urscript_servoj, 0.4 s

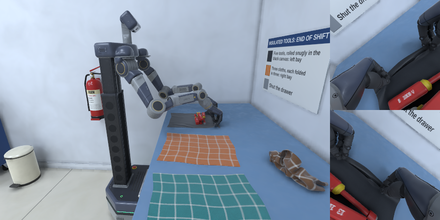R joints 25 44 -62 70 26 -55 29, 621 -89 837, 2 13 -99, 99 14 4, 0, tips 15 42 126, 20 53 126, 4 49 126, -12 47 122, -28 49 110. L joints 14 37 -40 69 18 -59 18, 625 85 837, 2 -13 -99, -99 14 -4, 0, tips 15 -41 126, 21 -51 126, 4 -49 126, -13 -47 122, -28 -49 110. Torso joints 602. Base. Camera 420 -1226 1282, -12 95 -30, 99 11 -4
servoj([0.4355, 0.7703, -1.0804, 1.2266, 0.4621, -0.9643, 0.5073]) # right
rq_move(255) # right
set_thumb([0.015, 0.042, 0.126]) # right
set_index([0.020, 0.053, 0.126]) # right
set_middle([0.004, 0.049, 0.126]) # right
set_ring([-0.012, 0.047, 0.122]) # right
set_little([-0.028, 0.049, 0.110]) # right
servoj([0.2479, 0.6472, -0.6936, 1.2047, 0.3222, -1.0253, 0.3121]) # left
rq_move(255) # left
set_thumb([0.015, -0.041, 0.126]) # left
set_index([0.021, -0.051, 0.126]) # left
set_middle([0.004, -0.049, 0.126]) # left
set_ring([-0.013, -0.047, 0.122]) # left
set_little([-0.028, -0.049, 0.110]) # left
set_torso([0.602])
set_base([0.000, 0.000, 0.0000])

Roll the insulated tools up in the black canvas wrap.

servoj([0.4350, 0.7694, -1.0805, 1.2280, 0.4610, -0.9694, 0.5091]) # right
set_thumb([0.019, 0.079, 0.109]) # right
set_index([0.019, 0.032, 0.117]) # right
set_middle([0.005, 0.038, 0.120]) # right
servoj([0.2564, 0.6497, -0.7063, 1.2063, 0.3277, -1.0283, 0.3167]) # left
set_thumb([0.019, -0.074, 0.108]) # left
set_index([0.019, -0.032, 0.117]) # left
set_middle([0.005, -0.039, 0.121]) # left
set_ring([-0.012, -0.047, 0.122]) # left
set_base([0.000, 0.000, 0.0001])
